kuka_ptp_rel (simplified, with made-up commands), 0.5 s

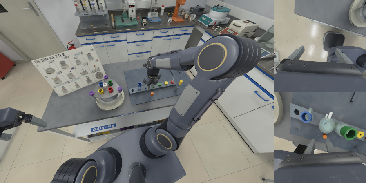R joints -19 14 -27 112 -17 54 -12, 389 -273 117, 0 1 -100, 26 -97 -1, 36. L joints -22 -19 -20 105 -26 93 2, 271 340 286, 0 0 -100, 0 -100 0, 110. Torso joints 485. Base. Head -22 55. Camera 38 -27 658, 53 -22 -82, -37 -93 0

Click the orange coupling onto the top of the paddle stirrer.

R: PTP_REL {A1 3.85, A2 1.44, A3 -1.55, A4 2.05, A5 0.48, A6 -5.35, A7 -2.91}
